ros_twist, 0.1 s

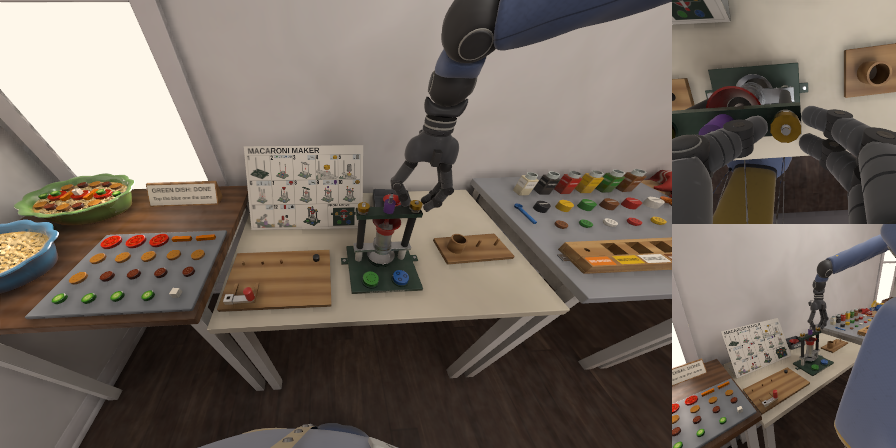R 639 -135 242, 1 0 -100, 5 -100 0, 32, tips 0 -28 177, 15 27 178, -15 27 178. Head 8 42. Camera 139 7 588, 74 11 -67, 14 -99 0

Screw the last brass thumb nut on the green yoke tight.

twist: {linear: {x: -0.003, y: -0.006, z: -0.007}, angular: {x: -0.01, y: -0.04, z: 1.77}}
gripper: {position: 0.033}
thumb: {thumb_x: 0.000, thumb_y: 0.000, thumb_z: 0.000}
index: {index_x: 0.000, index_y: 0.000, index_z: 0.000}
middle: {middle_x: 0.000, middle_y: 0.000, middle_z: 0.000}
head: {pan: 0.00, tilt: 0.00}
